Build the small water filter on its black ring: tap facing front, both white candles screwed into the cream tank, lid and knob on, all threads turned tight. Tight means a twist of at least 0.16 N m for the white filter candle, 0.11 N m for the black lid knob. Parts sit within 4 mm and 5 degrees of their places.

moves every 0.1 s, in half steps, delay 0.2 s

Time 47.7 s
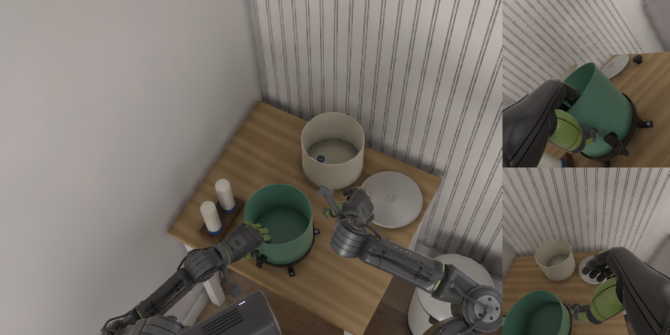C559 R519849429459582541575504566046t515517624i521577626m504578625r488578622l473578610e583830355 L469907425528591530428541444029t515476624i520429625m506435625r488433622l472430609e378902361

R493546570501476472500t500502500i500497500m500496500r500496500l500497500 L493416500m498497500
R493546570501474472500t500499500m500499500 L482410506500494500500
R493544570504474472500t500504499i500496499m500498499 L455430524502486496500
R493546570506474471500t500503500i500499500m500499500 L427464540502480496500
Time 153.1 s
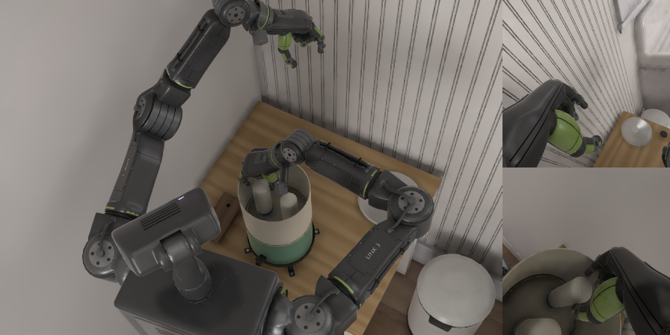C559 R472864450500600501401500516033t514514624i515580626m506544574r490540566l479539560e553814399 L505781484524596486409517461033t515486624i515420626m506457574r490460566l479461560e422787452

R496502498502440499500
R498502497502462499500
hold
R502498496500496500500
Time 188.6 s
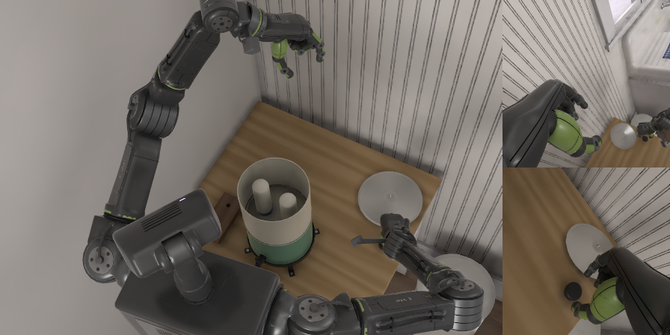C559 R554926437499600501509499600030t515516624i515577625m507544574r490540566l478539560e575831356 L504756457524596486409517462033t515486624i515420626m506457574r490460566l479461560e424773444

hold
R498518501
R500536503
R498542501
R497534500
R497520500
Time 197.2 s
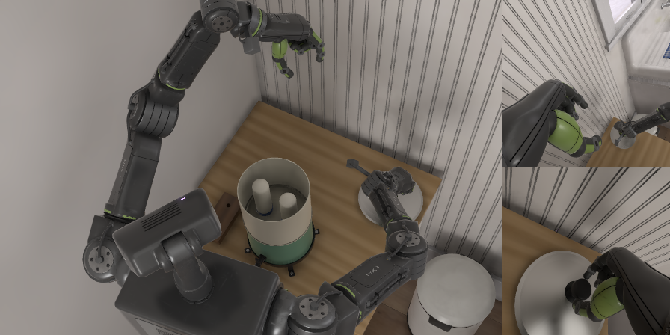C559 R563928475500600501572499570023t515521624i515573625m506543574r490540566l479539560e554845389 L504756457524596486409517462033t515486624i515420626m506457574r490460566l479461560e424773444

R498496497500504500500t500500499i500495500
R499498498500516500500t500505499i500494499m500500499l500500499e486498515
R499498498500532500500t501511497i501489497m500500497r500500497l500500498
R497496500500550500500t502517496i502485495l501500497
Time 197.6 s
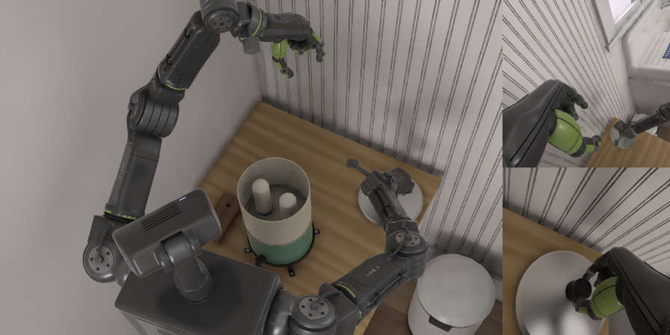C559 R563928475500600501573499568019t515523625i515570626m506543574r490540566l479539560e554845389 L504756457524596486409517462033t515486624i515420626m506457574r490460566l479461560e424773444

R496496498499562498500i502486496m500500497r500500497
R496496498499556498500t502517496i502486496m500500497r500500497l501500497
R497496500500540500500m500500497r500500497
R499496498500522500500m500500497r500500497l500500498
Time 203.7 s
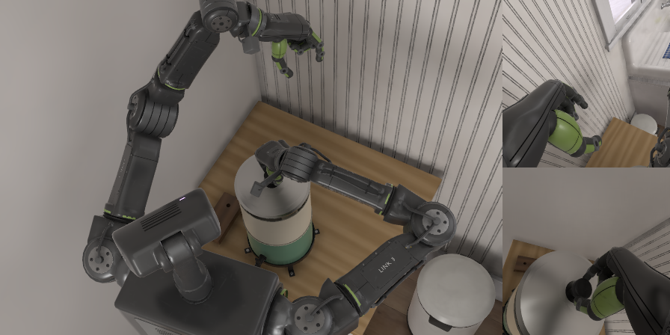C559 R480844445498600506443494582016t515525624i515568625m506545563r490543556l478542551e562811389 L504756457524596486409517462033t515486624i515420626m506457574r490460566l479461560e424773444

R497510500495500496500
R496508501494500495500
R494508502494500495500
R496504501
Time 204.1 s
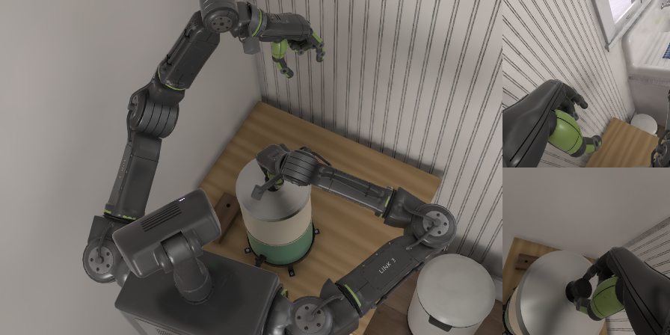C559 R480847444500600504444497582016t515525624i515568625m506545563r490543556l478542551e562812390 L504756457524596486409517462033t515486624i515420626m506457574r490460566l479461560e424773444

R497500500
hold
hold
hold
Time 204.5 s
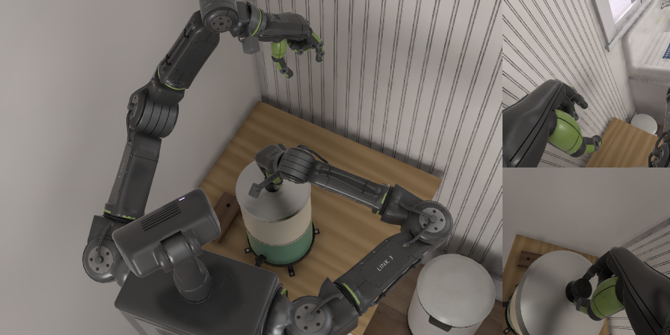C559 R480848445501600502444499583016t515525624i515568625m506545563r490543556l478542551e561812391 L504756457524596486409517462033t515486624i515420626m506457574r490460566l479461560e424773444

hold
hold
R496498498
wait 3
R499496498500518500500t500520494
R499496498500538500500t500519495i504480494
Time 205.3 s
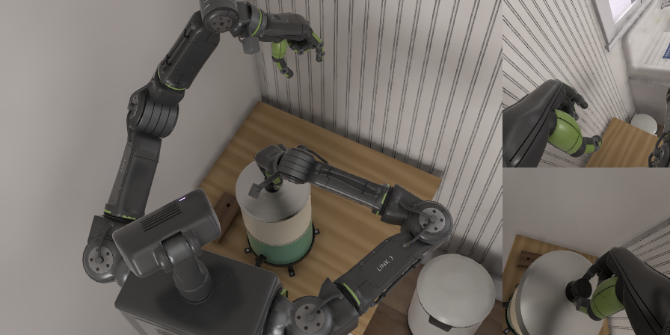C559 R480849445501600502444499583016t515525624i515568625m506545563r490543556l478542551e561813391 L504756457524596486409517462033t515486624i515420626m506457574r490460566l479461560e424773444

R497498500500560500500t500518495i503481494
R496498498500578500500t501517496
R496498498501592502500t502516496i501482495e447478552
R497498500503598500500t503516496i502483495
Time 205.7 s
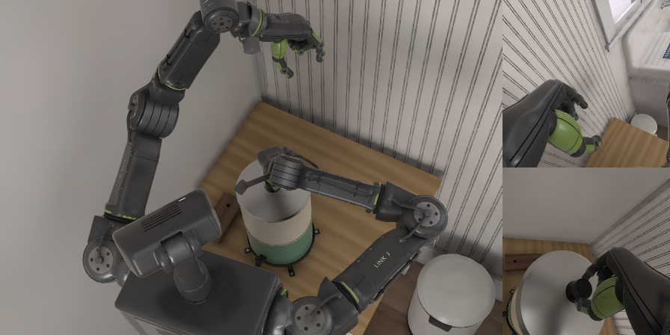C559 R480849445501600501474499597017t512525624i516568625m506545563r490543556l478542551e559811393 L504756457524596486409517462033t515486624i515420626m506457574r490460566l479461560e424773444

R497496500502600499500t504516496e422454559
R496498498500600500500i502484495e418414547
R498498497500600500500e411390532
R498496497500600500500e407394520
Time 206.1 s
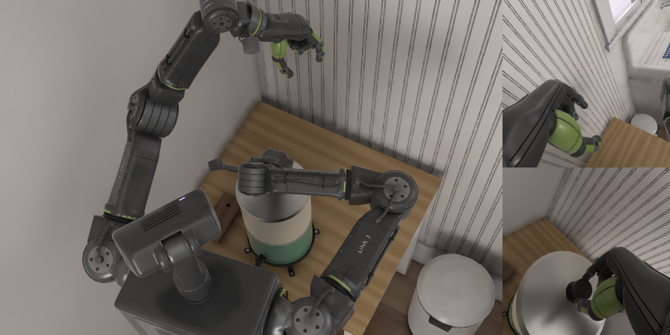C559 R480849445500600502545498590017t513525624i516568625m506545563r490543556l478542551e546805405 L504756457524596486409517462033t515486624i515420626m506457574r490460566l479461560e424773444

R499496498500600500500e404404509
R499496498500600500500e408426504
R497496500501594502500e442492516
R499496498501584502500e475544526
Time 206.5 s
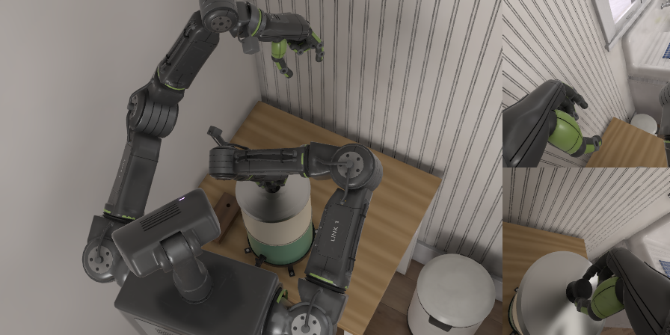C559 R480849445501600502593498536017t513525624i515568625m506545563r490543556l478542551e526783409 L503756457524596486409517462033t515486624i515420626m506457574r490460566l479461560e424773444

R500500497500566503500
R500500497498546501500
R498498497500524500500t504515497
hold
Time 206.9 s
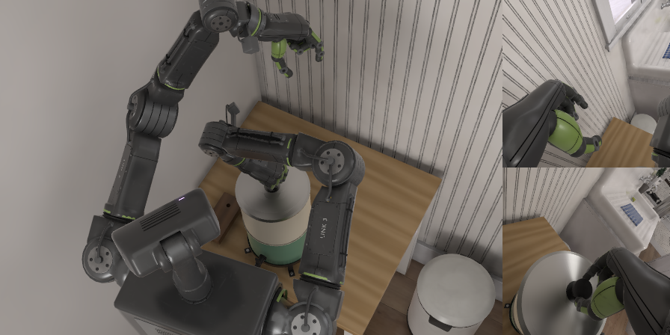C559 R480849445501600502597499477017t513525624i515568625m506545563r490543556l478542551e517786413 L504756458524596485409517462033t515486624i515420626m506457574r490460566l479461560e424773444

hold
hold
Rt502511497i502488497
R497496500500496500500t500504499i500496499
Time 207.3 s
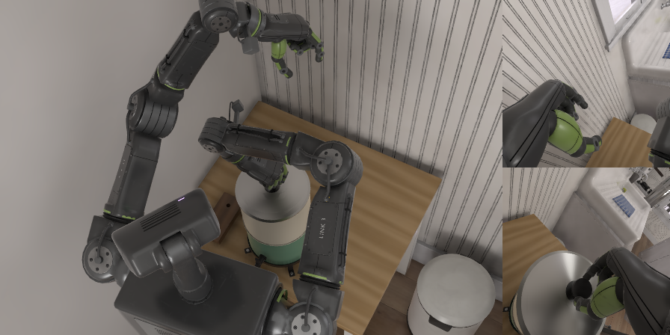C559 R480849445501600502597499474017t515525624i515568625m506545563r490543556l478542551e517786414 L503756457524596486409517462033t515486624i515420626m506457574r490460566l479461560e424773444

R497496500500480500500t500499500i500501500
R499496498500462500500t500496500i500503500
R499496498500440500500t500494500i501504500e519482488
R499498498500422500500t500492500i500507500m500499505r500498503l500498504e528472481
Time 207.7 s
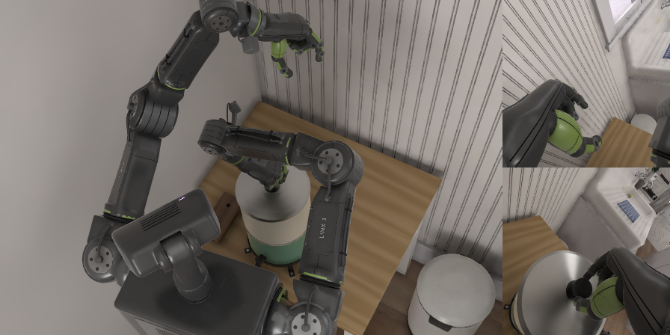C559 R480849445501600502599499489019t515524624i515572625m506545563r490543556l478542551e518785413 L503756457524596486409517462033t515486624i515420626m506457574r490460566l479461560e424773444

R500498497499406498500i500506500m500498507r500497504l500499503
R502498496499396498500i500503500m500498508r500499505l501498506
R502498496499394498500m500500506r500499503l501500503e572492463
R500498497500394500500i500499500m500501504l500500503
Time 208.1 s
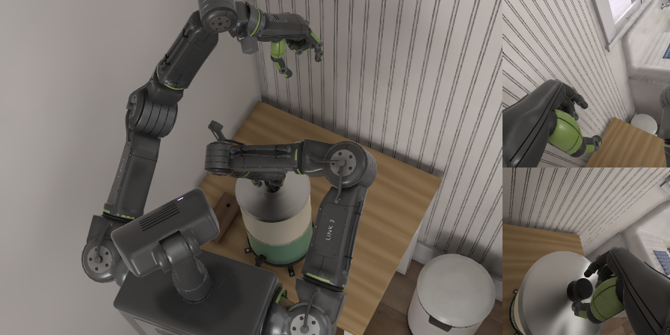C559 R479848445501600502584498553029t515517624i515578625m506543570r490541560l478540554e527781408 L503756457525596486409517462033t515486624i515420626m506457574r490460566l479461560e424773444

R500498497500394500500r500500502l500500502e588510451
R500498497499394498500r500500502
R500498497500396497500m500500501r500500502
R500500497500398500500r500500502l501500501e577532442
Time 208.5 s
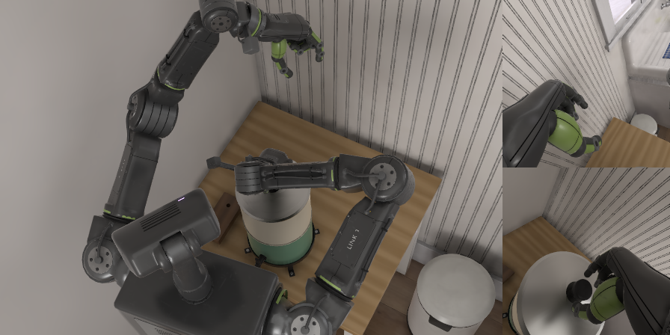C559 R479848445501600502521498598030t515516624i515577625m506544574r490541563l478540558e545782398 L504756457524596486409517462033t515486624i515420626m506457574r490460566l479461560e424773444

R499500498500408500500r500500502
R500498500500418500500r500500502
R499498498499422498500l500499501
R497498500499424498500
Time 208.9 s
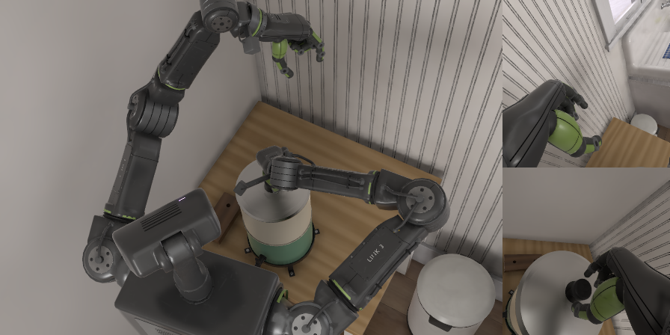C559 R480848445501600502459498591030t515516624i515577625m506543574r490540565l479540559e556786390 L504756457524596486409517462033t515486624i515420626m506457574r490460566l479461560e424773444

R497498500500426500500e514556505
R498498501500424500500e506590521
R499500498499416498500e492606533
R499500498499408498500e472590546
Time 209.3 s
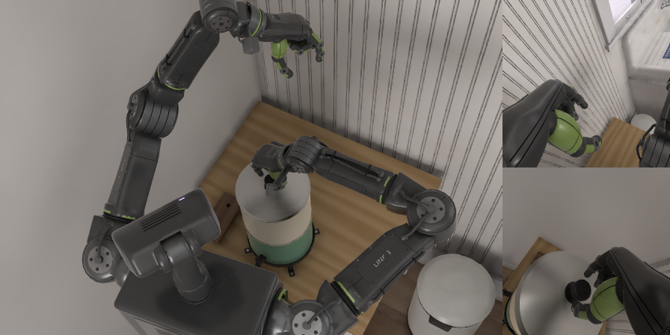C559 R480848445501600502413500550029t515516624i515577625m506543574r490540566l479539560e561800389 L504756457524596486409517462033t515486624i515420626m506457574r490460566l479461560e424773444

R499498498500408497500
R496498498502416499500
R495500496500432500500
R498498497500452500500
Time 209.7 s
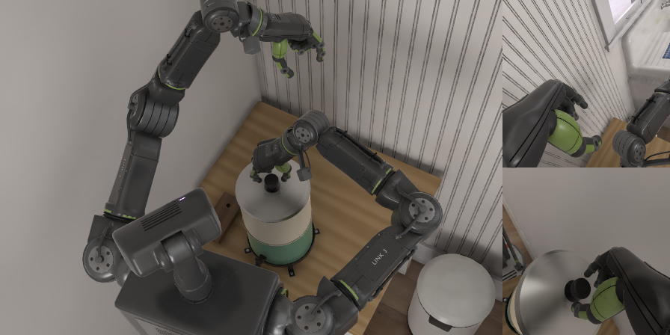C559 R480848445501600502401501486029t515516624i515577625m506543574r490540566l479539560e554813398 L504756457524596486409517462033t515486624i515420626m506457574r490460566l479461560e424773444

R499498498502474499500
hold
hold
hold
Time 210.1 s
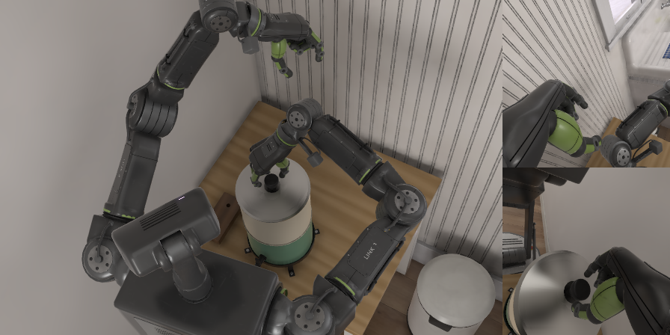C559 R479848445500600502407501464029t515516624i515577625m506543574r490540566l479539560e550814402 L503756457524596486409517462033t515486624i515420626m506457574r490460566l479461560e424773444

R502498499t500505500i500495500
R502498499499502498500
Rt500505500i500495500
R499498498500502500500t500504500i500495500
R499498498498502501500t500504500i500495500
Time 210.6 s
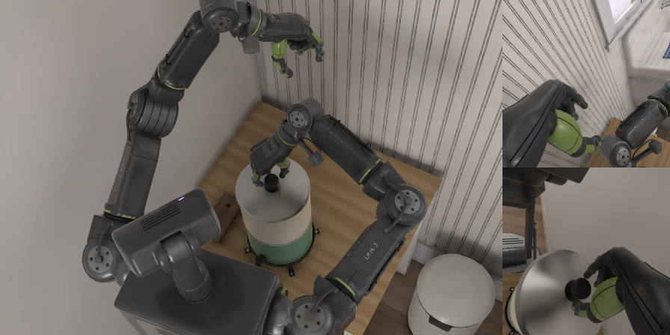C559 R480848445501600502406502465024t515520624i515573625m506543574r490540566l479539560e550814402 L504756457524596486409517462033t515486624i515420626m506457574r490460566l479461560e424773444

R499498498498504501500t500504500i500495500
R499498498500518500500t500504500i499500500e511492492
R500500497500536500500t500502499i500497499
R499500496500560500500t501508498i501491498m500500498r500500499l500500498
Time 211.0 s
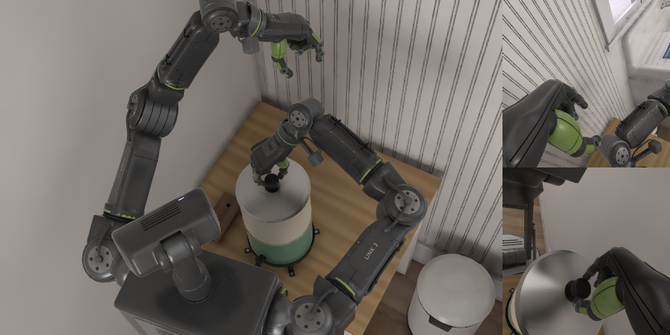C559 R480848445500600501406501466019t515523624i515570626m506543574r490540566l479539560e550814402 L503756457524596486409517462033t515486624i515420626m506457574r490460566l479461560e424773444

R499498496500580500500t502513497i502484496m500500497r500500497l501500497
R500498497501590502500m500500497
R500498497503592500500t503515497i502485496m500500497r500500497l501501497e535460456
R499498498500590500500t502513497i501488497m500500497r500500497
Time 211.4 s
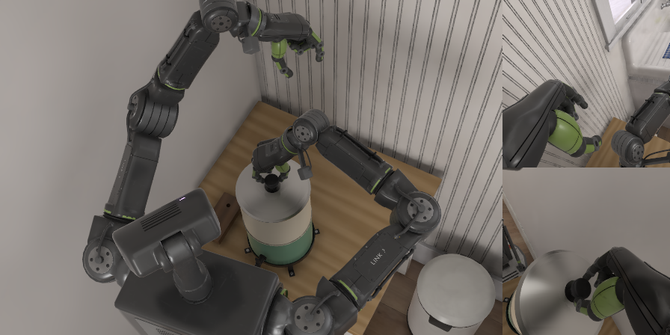C559 R480849445501600501400501508017t514524624i515568625m506544573r490540565l479539558e558812395 L504756457524596486409517462033t515486624i515420626m506457574r490460566l479461560e424773444

R498498497500588500500t503514497i502487497m500500497l501501498
R498498497501588502500t503515496i502486496m500500497r500500497l500500498e496478501
R498498497501588502500t503513497i502487497m500500497l500500498
R497498500500590500500t503514497i502485496m500500497r500501497l500500498
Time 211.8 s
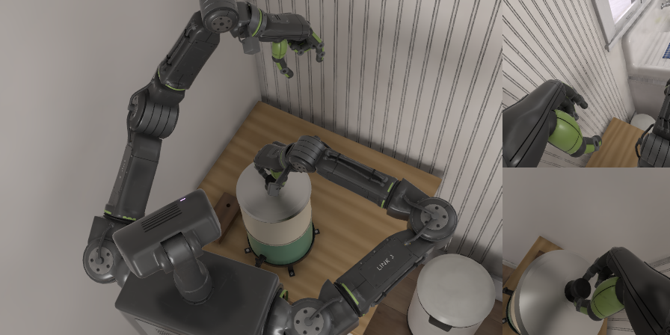C559 R480849445501600501426500568016t514525624i515568625m506544569r490540561l479540555e562803388 L504756457524596486409517462033t515486624i515420626m506457574r490460566l479461560e424773444

R497498500500596500500i501485496m500500497l500501498
R497498500500600500500m500500497r500501498
R497498500500600500500m500501498r499501498
R499498498500600500500e424482559
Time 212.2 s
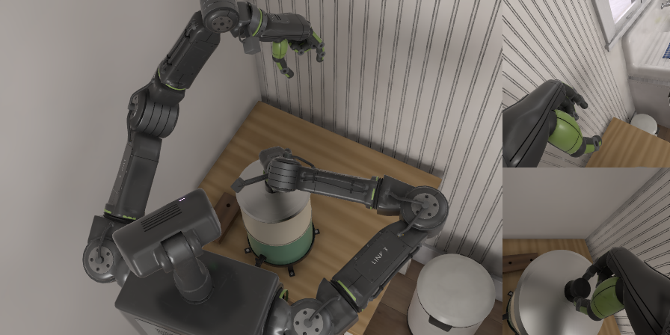C559 R481849445500600501494499600016t515525624i515568625m506544565r490541558l479540552e554798397 L504756457524596486409517462033t515486624i515420626m506457574r490460566l479461560e424773444

R499498498499598498500m500501499r499501499l500501499e414452549
R498498497499598498500e405418534
R499498496499600498500e403412520
R500498497499598498500e408432514
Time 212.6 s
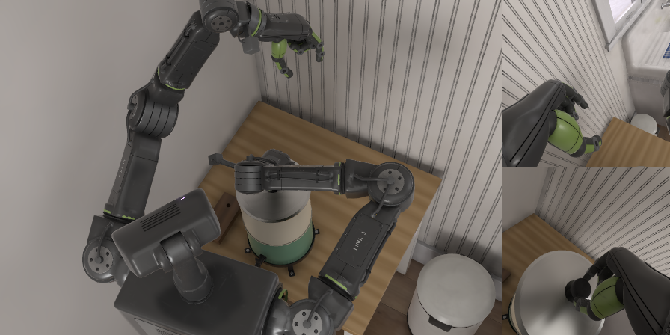C559 R481849445499600501555499584017t515524624i515568625m506545563r490542556l478541552e541793406 L504756457524596486409517462033t515486624i515420626m506457574r490460566l479461560e424773444

R500498497500592500500t501513497i502487497r500501499e420454510
R500498497500578500500t501512497i502489497
R500498497500556500500t501510498i502491498e476522518
R502498499497534500500t501506499i501494499
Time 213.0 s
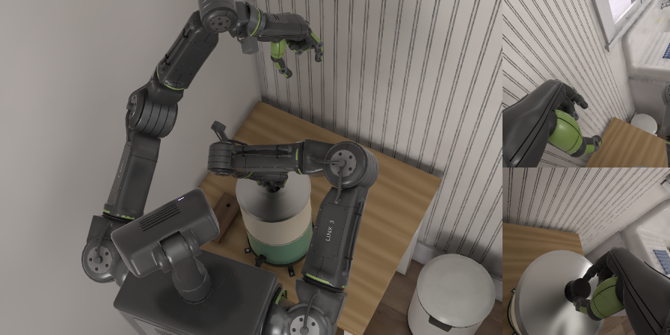C559 R481849445500600501596500527017t515524624i515568625m506545563r490542556l478542551e522778409 L503756457524596486409517462033t515486624i515420626m506457574r490460566l479461560e424773444

R502498499498516501500m500500501r500500501e499520508
R500498497500504500500t502507499l500500501
Rt502507499
hold
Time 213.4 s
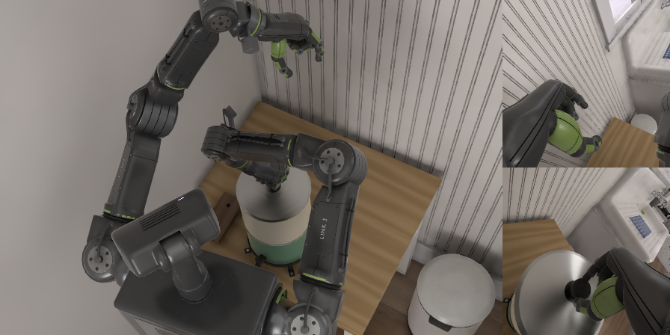C559 R481849445500600500600500498018t514524624i515568625m506545563r490543556l478542551e519781411 L503756458524596486409517462033t515486624i515420626m506457574r490460566l479461560e424773444

hold
Rm500500501
R503498498
hold
hold
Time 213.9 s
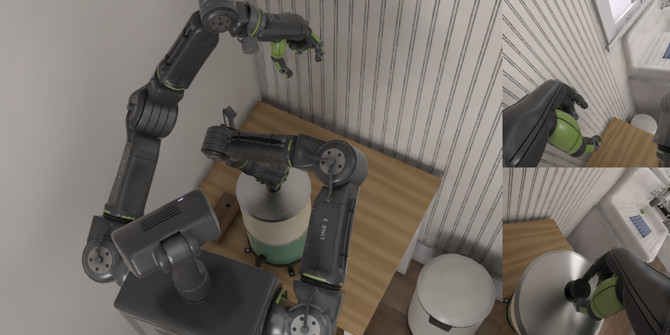C559 R481849445500600500600500498018t515524624i515568626m506545564r490543557l478542552e519781411 L503756457524596486409517462033t515486624i515420626m506457574r490460566l479461560e424773444

R500500500t501507499i500495499
R498500501500496500500t500502500i500498500e502514506
R498498501500482500500t500499500i500501500e500492497
R498498501500464500500t501497500i501503500e501464484
R499500498503440500500t501495500i501505500
